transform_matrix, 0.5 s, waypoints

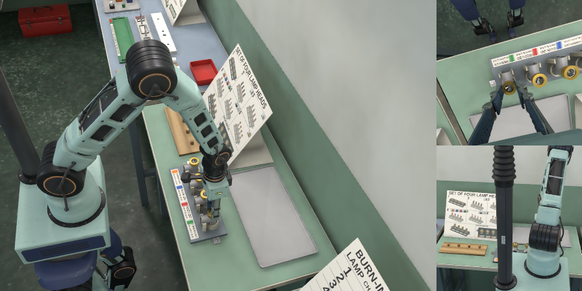R 409 8 93, 0 0 -100, -5 100 0, 33. Base. Camera 203 -697 1182, 20 65 -73, 97 -25 4
matrix: -0.999 -0.047 0.000 0.409 -0.047 0.999 0.000 0.008 0.000 0.000 -1.000 0.093; gripper: 0.033
base: 0.000 0.000 0.000

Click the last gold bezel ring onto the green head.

matrix: -0.999 -0.047 -0.009 0.408 -0.047 0.999 0.000 0.008 0.009 0.000 -1.000 0.094; gripper: 0.049
